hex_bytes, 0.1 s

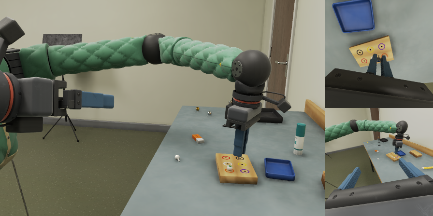R -136 110 468, 51 24 83, 86 -14 -49, 110. L 197 287 701, -5 100 5, -58 1 -82, 12. Camera 359, 0 25 97, 100 0 0

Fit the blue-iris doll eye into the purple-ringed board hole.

80080080080080080000085880F8087E173E85DEBE
